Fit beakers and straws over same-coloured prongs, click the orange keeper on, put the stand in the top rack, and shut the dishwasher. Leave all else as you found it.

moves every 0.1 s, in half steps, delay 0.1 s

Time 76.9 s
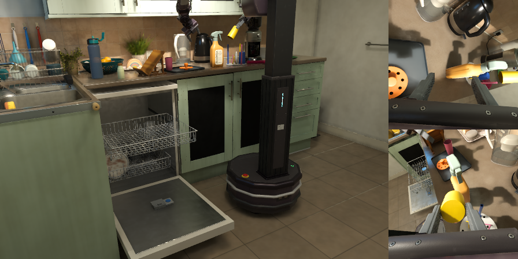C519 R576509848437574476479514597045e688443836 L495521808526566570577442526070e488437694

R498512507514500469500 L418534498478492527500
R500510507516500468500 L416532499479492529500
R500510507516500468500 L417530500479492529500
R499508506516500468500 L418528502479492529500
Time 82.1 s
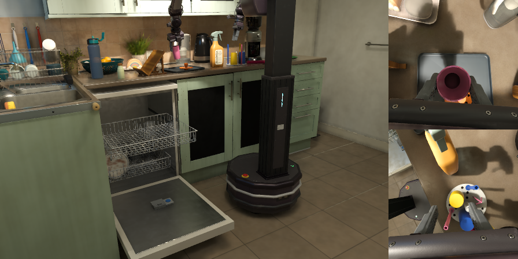C519 R575527851471595489485507599057e666440841 L469538808496587548584477549055e483445706

R508476491480506530500 L598470496514502469500
R507476490480506530506 L596470497514500469500
R509474488479506529500 L596468500514500469500
R510474490477506530500e553522484 L595466503514500469500
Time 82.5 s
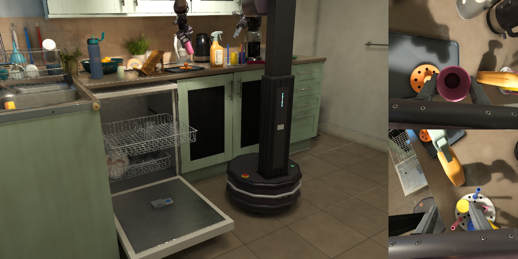C519 R577521850450584477487519597057e680445839 L490532807516580557576453545055e485441700

R510474490479506531500e552522483 L593464507516500468500
R510474493480506530500 L594464511516500468500
R511474491480506530500 L594464514515500471500
R511472491480506530500 L593462517515502471500e498510501
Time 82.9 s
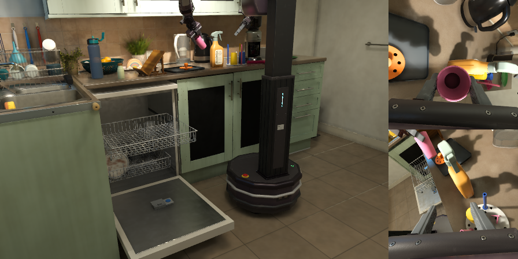C519 R579515848429563467485533593063e692450834 L513523810536565567560429537055e486438698

R512472493480506530500 L590460519514502469500e496516505
R511472494479506531500 L588458523514500469500
R510470493477508530500 L586460527514500469500
R512470493479508529500 L583460532514500469500
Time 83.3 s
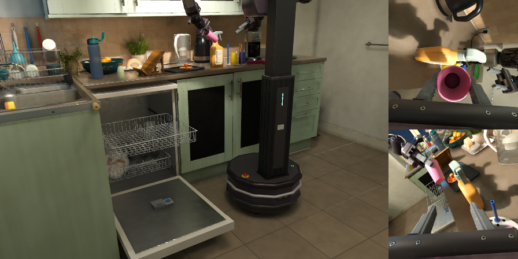C519 R581509847417542463482542589063e701457828 L530515815548550572543415530055e485442700

R512470493480506530500 L582460538515500471500
R512470493479506531500 L579458540515500471500
R514472495479506531500 L576458543514500469500
R514472495480506530500 L575458546514500469500
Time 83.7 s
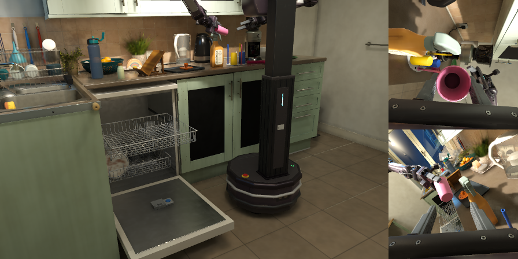C519 R583503846408515463475551582063e706463823 L548506825558529576522404520055e482449709

R514470495479506529500e511526481 L574458547515500471500
R514470495479506529500 L570458545515500471500
R512476496484506525500 L555464536512500476500e502542559
R509482496489504519500 L541474524509500483500
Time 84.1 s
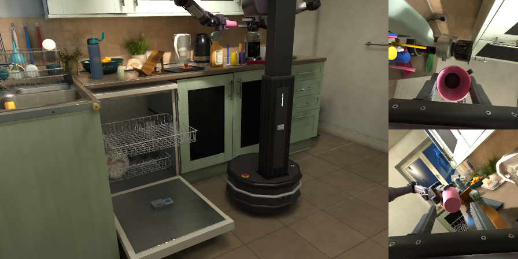C519 R586497845406491467468557576063e709469818 L563498835562508578501401510055e482460722

R504488495493502510500 L523486510506500491500
L506496501
hold
hold
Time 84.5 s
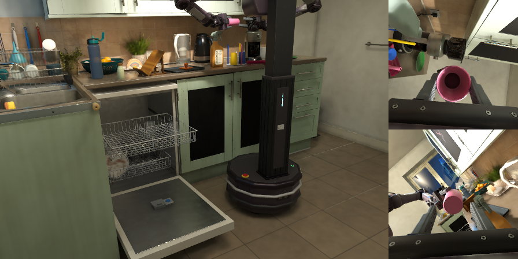C519 R586496845406486468466558574063e709471817 L565496837562504578496400508055e482462725

L500498497
R502500499
hold
R500500497 L500500497
hold
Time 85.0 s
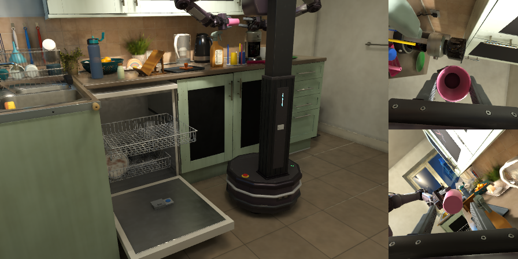C519 R586496845406486468466558574063e709471817 L566496837562504578497400508055e482462725

hold
hold
R481498489
R463496478
R458496474
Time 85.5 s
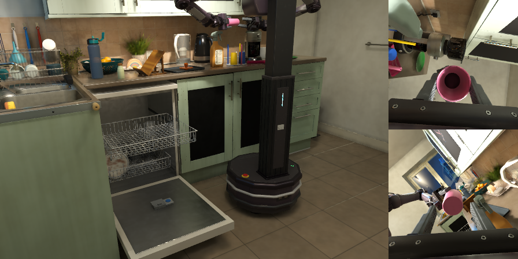C519 R582496843407486468465558574063e707472818 L566496837562504578497400508055e482462725

R462498476
R478498484
R495498494
hold
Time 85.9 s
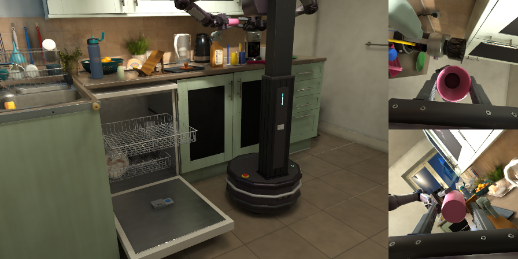C519 R576496840406486468466558574063e705474819 L565496837562504578496400508055e482462725

R503500498501502502481
hold
R500498497500500500500
hold
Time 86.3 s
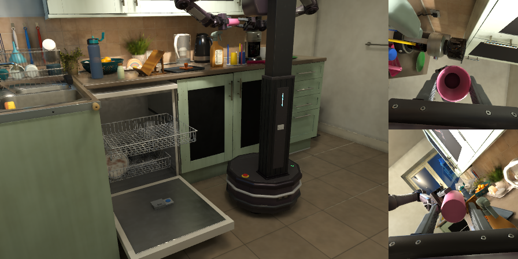C519 R577496840406485468466557575046e705474819 L565496837562504578497400508055e482462725

R500498497500500500497
hold
hold
R502498499500500500496
R502498499500500500508 L502500499500500500515
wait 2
L500498497
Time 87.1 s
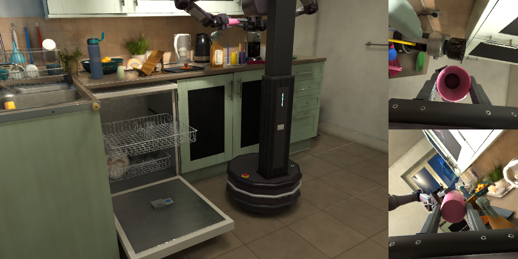C519 R577496840406486468466557575045e705474819 L565496837562504578496400508062e482463725

hold
hold
R504500499 L496498495
R519500505 L476498485
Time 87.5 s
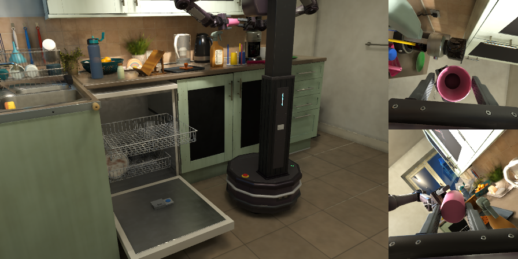C519 R577496840406486468466557575045e705474819 L565496837562504578496400508070e482462725

R533500513502500499500 L453502475501500502500
R528502517506500491500 L439510466501506512500
R517506519508500481500 L436520463500514520500
R503512520512500476500 L444528467502518526500
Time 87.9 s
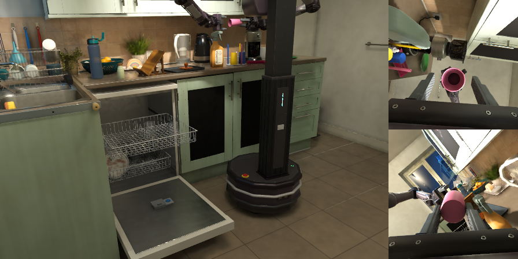C519 R582497845405496468472557577045e708469819 L551499829566511574508401507070e482454715

R493514518512498473500 L457532473502520529500
R491514517512500473500 L462534476501522532500
R492514516514500472500 L462534476501522532478
R494512515514500472500 L461532475503520530500
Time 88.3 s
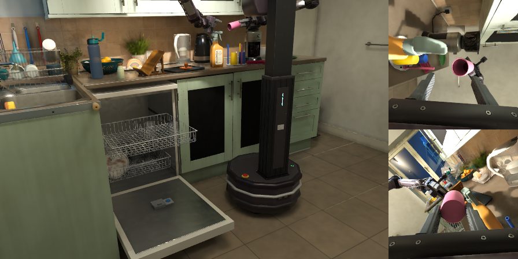C519 R580500849407516468482554582045e706463823 L543506825573524564529404503070e482450712

R495512516514500472500 L462532474503520530500
R497512515512500473500e478468524 L461532475501520532500
R495512516512500473500 L459532479501520532500
R495512516514500472500 L457534480501522532500
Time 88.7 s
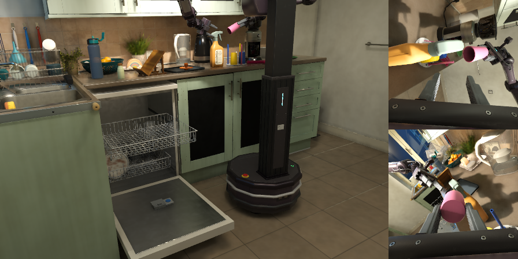C519 R579503853413539471493549587045e702457828 L533514820574540554551414495048e482449711

R496514518514500472500 L459534479501522532500
R496512518512500473500 L457532480501520532500
R498510517512500473500 L457532480501520532500
R498510517514500472500 L457532480501520532500
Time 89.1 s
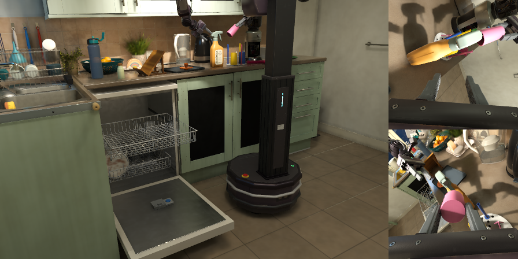C519 R578506857423559476502541591045e695451832 L523522816570557542568428484048e481449714

R498510517514500472500 L455532481501520532500
R498510517512500473500 L454532482501522532500
R498510517512500473500 L455532481501522532500
R499510518514500472500 L455532481501520532500
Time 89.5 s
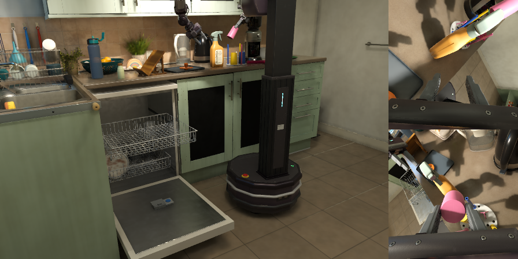C519 R577509862438576482510530595045e686445837 L512529812561572533579446471048e481450718

R499510518514500472500 L454530480501520532500
R499510518514500472500 L453530481501520532500
R501508517512500473500e436466511 L454530480503520530500e498496514
R501508517512500473500 L453528481503520530500
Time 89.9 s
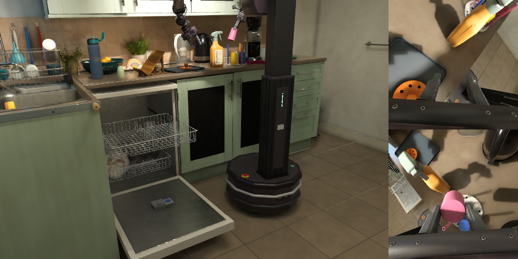C519 R576512866456589490515518597045e674438840 L501536808547585526584467457048e480450720

R502508519514500472500 L453526481501520532500
R502508519514500472500 L454530480501520532500
R501506517513500475500 L453530481501520532500
R501504514510500480500 L453536481501520532500
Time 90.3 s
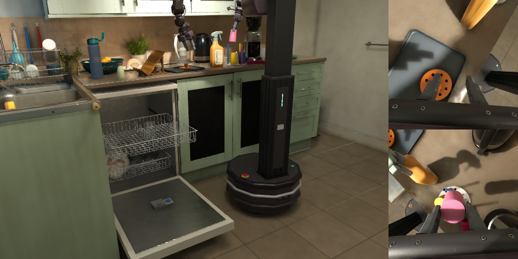C519 R575514871476597500517504598045e659433841 L489543804529593521581487443048e480450720

R503502508506500485500 L458544484502518529500
R504500505504500492500 L474550489502512519500
L491550494502506509500
L500532497
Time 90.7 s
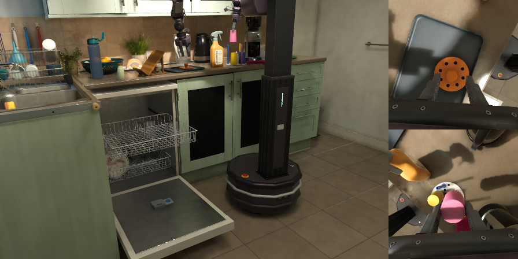C519 R575514873483599503517500598045e654432840 L482554802517596520576500435048e480452722

hold
hold
hold
hold
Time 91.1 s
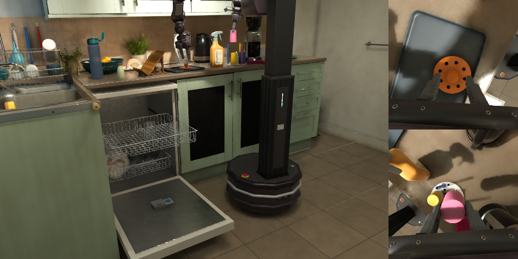C519 R575514873483599503517500598045e654432840 L483556802517597520576500435048e480452722

L502498499
R505498496
hold
hold
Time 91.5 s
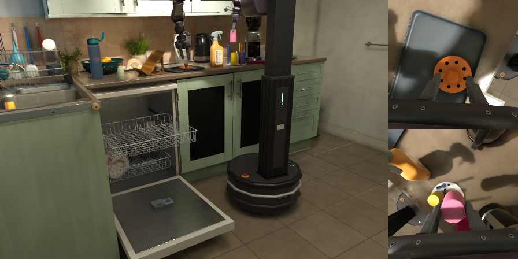C519 R575514872483599503517500598045e654432840 L482556802517596520576500435048e480452722

hold
R503526498 L503506498
R503556498 L503516498
R502582499 L502524499
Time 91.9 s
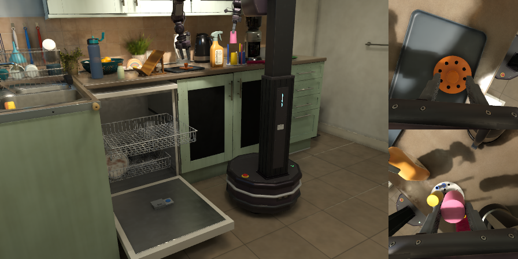C519 R575522872483599503517500598045e653435840 L482558801517596520576500435048e480453723

R503596500498500501500e482548503 L502526499
R504604499e477550500 L503528500
R503600498501500502500 L503528498e500508523
R504586495 L502526496e499506526
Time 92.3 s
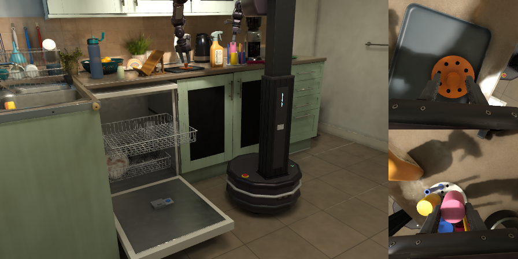C519 R575545872483598502517501599045e650446841 L482565802517597520576500435048e480455726

R503568498 L503522500e501510522
R503548498 L503524498
R504528499 L503518498
R504514499 L503508498
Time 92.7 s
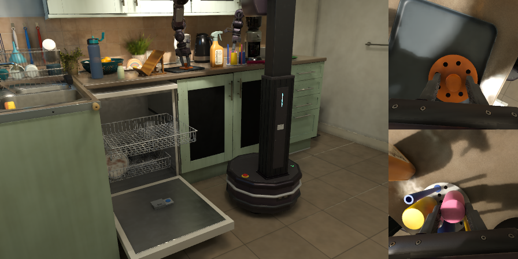C519 R575555872483598502517501598045e647453840 L482570801517596520576500435048e481457728

hold
hold
R503496498500500500512 L502498499498500501468
hold
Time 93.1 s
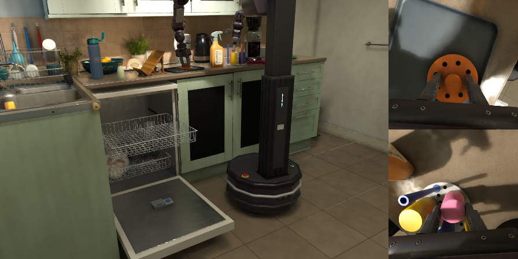C519 R575556872483598502517501598045e647453839 L482570801517597519576500435048e481457728

hold
hold
hold
hold
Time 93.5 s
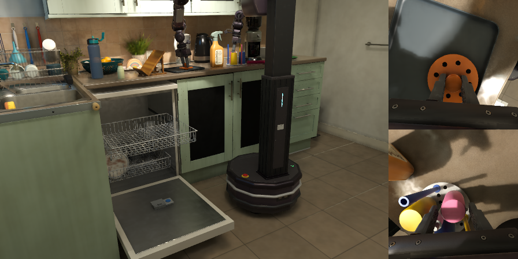C519 R575555872483598502517501598057e647453840 L482570802517597519576500435026e481457728

hold
hold
hold
hold
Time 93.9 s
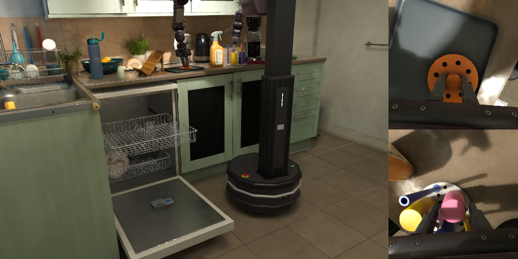C519 R575555872483598502517501598057e647453840 L482570802517597519576500435026e481457728

hold
R504472499 L504472499
R504442499 L512446499502498499500
R503418498 L540438500502496499500
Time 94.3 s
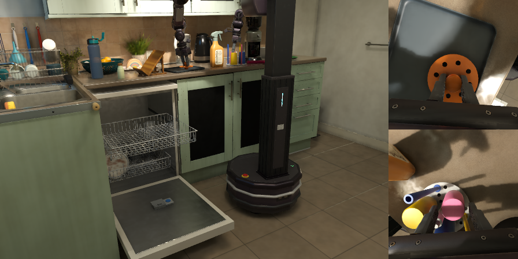C519 R575549873483598502517501598057e649450840 L483564802517597520577500436026e481455726

R508408494501500502500 L570442499500494500500
R529422485502502509500 L588452503498492501500
R553450474502504516500 L596462507500490500500
R573484467505506524500 L600466509500490500500
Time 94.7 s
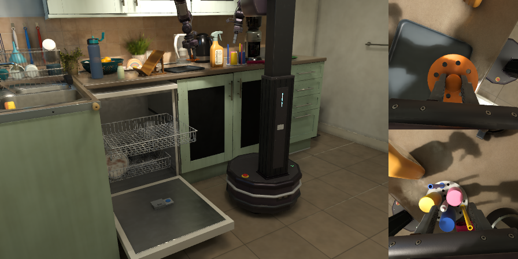C519 R581533869477597505519500598057e664442841 L500554802515597521581500441026e480452722

R584508461506506528540e643516476 L602468508500492500500
R587520456507506530540e642522459 L600468509500492500500
R585520453507506530540e637526443 L597468512500490500500
R583518454506506531540e628526427 L595468516500490500500
